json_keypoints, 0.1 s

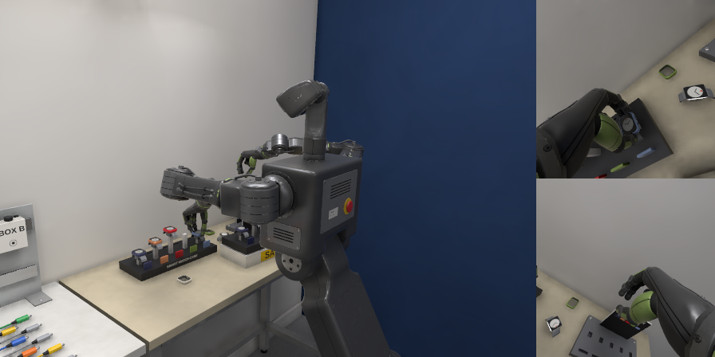R 537 -311 287, 37 0 -93, 93 0 37, 16, tips 15 31 125, 24 62 125, 6 62 125, -10 40 66, -22 39 59. L 575 -80 81, -1 -1 -100, -100 8 1, 39, tips 14 -18 124, 24 -71 125, 6 -71 125, -10 -43 56, -21 -42 51. Base. Camera -532 947 657, 58 -78 -23, -80 -60 3
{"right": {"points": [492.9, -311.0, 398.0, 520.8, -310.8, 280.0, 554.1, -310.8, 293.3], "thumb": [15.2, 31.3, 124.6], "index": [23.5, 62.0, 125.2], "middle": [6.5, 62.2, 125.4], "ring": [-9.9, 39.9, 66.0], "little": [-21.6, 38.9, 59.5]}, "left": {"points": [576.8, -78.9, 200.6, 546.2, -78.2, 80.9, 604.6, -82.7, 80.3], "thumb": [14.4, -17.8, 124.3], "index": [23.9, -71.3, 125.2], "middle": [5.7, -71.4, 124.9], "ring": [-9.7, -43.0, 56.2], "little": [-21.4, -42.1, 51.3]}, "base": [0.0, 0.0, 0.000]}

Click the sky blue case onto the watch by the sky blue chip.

{"right": {"points": [494.1, -311.3, 397.7, 521.8, -311.2, 279.6, 555.4, -311.2, 292.9], "thumb": [15.3, 31.2, 124.6], "index": [23.5, 61.5, 125.1], "middle": [6.5, 62.3, 125.5], "ring": [-9.9, 39.9, 65.9], "little": [-21.4, 38.8, 59.5]}, "left": {"points": [577.7, -78.5, 201.0, 554.1, -78.1, 81.3, 597.4, -81.4, 80.7], "thumb": [19.5, -63.5, 106.3], "index": [21.2, -48.4, 118.3], "middle": [5.2, -49.4, 116.9], "ring": [-9.8, -43.0, 55.9], "little": [-21.1, -42.2, 51.5]}, "base": [0.1, -0.2, 0.000]}
